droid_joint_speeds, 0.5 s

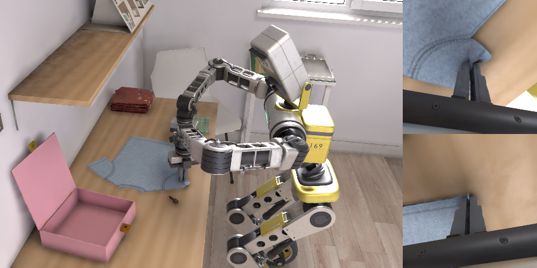R joints 97 34 -103 103 -86 80 -12, 429 -115 14, 0 0 -100, -99 17 0, 3. L joints 103 33 -110 107 97 -74 3, 414 110 14, 1 0 -100, -93 -37 -1, 5. Torso joints 231. Base. Camera 346 1376 1002, 1 -85 -53, -100 -4 6

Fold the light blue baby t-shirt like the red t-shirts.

[0.03, 0.11, 0.01, 0.15, -0.01, 0.00, 0.03, 0.95, 0.03, 0.01, 0.03, 0.10, 0.05, -0.04, 0.09, 0.95, 0.001, 0.000, 0.000, 0.000]
